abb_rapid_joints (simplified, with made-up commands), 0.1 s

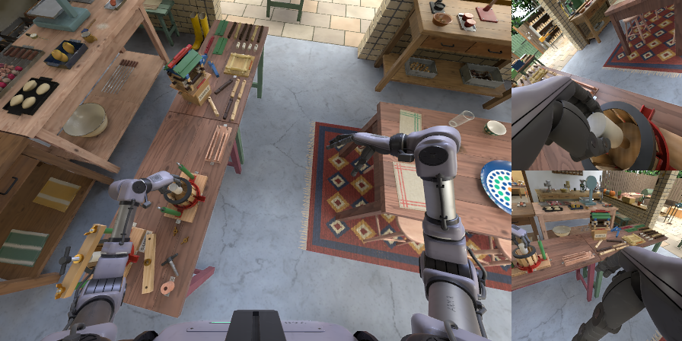R joints 16 47 116 84 -86 9, 461 -291 459, -26 42 -87, 86 52 0, 96, tips 15 -12 123, 26 105 124, 5 106 125, -16 106 122, -40 102 103. L joints -1 34 92 61 -65 -47, 438 394 183, -2 -2 -100, -74 67 0, 31, tips 14 -21 124, 22 -68 126, 5 -68 125, -12 -42 56, -28 -39 51. Torso joints 694. Base. Head 0 69. Camera 216 0 981, 36 0 -93, 0 -100 0
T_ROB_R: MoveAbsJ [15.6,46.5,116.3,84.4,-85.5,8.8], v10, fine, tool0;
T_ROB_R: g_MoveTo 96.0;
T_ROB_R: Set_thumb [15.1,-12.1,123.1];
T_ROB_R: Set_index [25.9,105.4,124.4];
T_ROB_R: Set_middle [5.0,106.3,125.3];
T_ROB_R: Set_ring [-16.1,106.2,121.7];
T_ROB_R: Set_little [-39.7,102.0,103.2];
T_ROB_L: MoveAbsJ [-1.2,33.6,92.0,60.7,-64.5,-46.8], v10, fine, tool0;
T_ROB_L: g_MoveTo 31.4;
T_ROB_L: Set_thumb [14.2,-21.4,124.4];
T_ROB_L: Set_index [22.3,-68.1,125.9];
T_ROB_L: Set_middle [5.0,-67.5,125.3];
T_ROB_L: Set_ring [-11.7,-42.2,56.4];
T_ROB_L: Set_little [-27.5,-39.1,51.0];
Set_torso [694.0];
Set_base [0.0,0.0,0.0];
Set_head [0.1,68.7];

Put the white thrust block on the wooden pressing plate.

T_ROB_R: Set_thumb [15.0,-12.0,123.1];
T_ROB_L: MoveAbsJ [-1.0,33.2,91.0,60.7,-64.2,-47.7], v40, fine, tool0;
T_ROB_L: g_MoveTo 16.5;
T_ROB_L: Set_thumb [17.3,-48.1,116.5];
T_ROB_L: Set_index [21.4,-52.4,121.6];
T_ROB_L: Set_middle [5.0,-55.6,120.4];
T_ROB_L: Set_ring [-11.5,-41.5,56.9];
T_ROB_L: Set_little [-27.3,-39.2,50.9];
